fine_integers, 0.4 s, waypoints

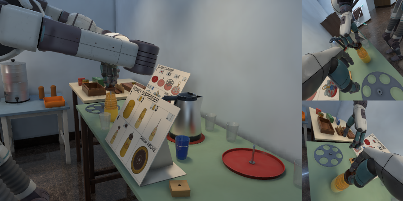R 457 408 218, 1 -1 -100, 63 78 0, 15, tips 22 39 153, 30 72 154, 6 77 154. L 490 595 230, 1 0 -100, -25 97 0, 74, tips 21 -11 153, 30 -105 155, 5 -106 155. Base. Camera 274 -1059 534, 27 92 -27, 96 -28 2
45715,40803,21822,10452,29453,-154,1527,2174,3856,15272,2966,7179,15417,610,7666,15424,49006,59453,22965,-4004,31103,-1,7388,2135,-1105,15316,3023,-10490,15485,530,-10578,15458,0,0,0

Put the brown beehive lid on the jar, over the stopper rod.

45716,40817,20794,10459,29454,-155,31,2197,4946,15038,2922,6704,15250,657,7093,15189,49003,59453,22964,-4005,31103,-1,7433,2148,-1083,15317,3019,-10507,15485,534,-10595,15461,-6,3,-1
